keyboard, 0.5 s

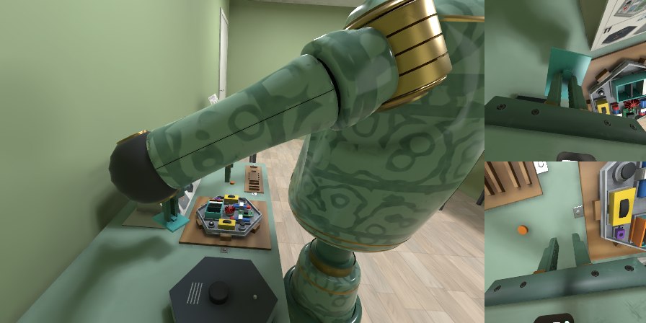R -36 430 850, -1 100 1, -4 1 -100, 26. L -183 402 534, -1 100 0, 57 1 82, 13. Base. Camera 512, 2 38 92, 100 -6 0

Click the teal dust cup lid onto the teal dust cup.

R> d18 f26 w94 L> d81 f7 w99 e42 x13
